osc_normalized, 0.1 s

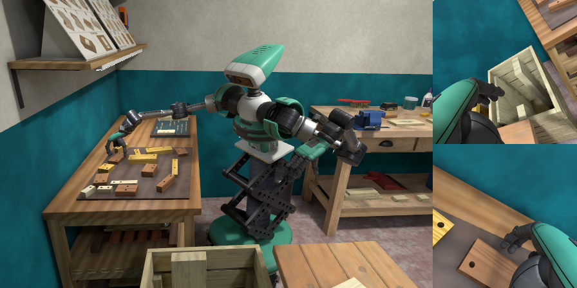R 678 -344 44, -1 1 -100, 71 -70 -1, 64, tips 15 7 125, 24 86 126, 7 86 126, -10 40 66, -21 39 59. L 294 494 200, 1 0 -100, -95 31 -2, 96, tips 15 12 123, 21 -106 124, 4 -106 125, -13 -107 122, -28 -104 102. Base. Camera 1024 1011 649, -54 -75 -38, -82 57 3

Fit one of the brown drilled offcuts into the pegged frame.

[0.000, -0.001, -0.032, -0.005, -0.002, -0.003, -0.16, 0.000, 0.006, 0.000, 0.000, -0.006, 0.000, 0.000, -0.008, 0.000, 0.000, 0.000, 0.000, 0.000, 0.000, 0.000, 0.000, 0.000, 0.000, 0.000, 0.000, 0.000, -1.00, 0.000, 0.000, 0.000, 0.000, 0.000, 0.000, 0.000, 0.000, 0.000, 0.000, 0.000, 0.000, 0.000, 0.000, 0.000, 0.000, 0.000, 0.000]
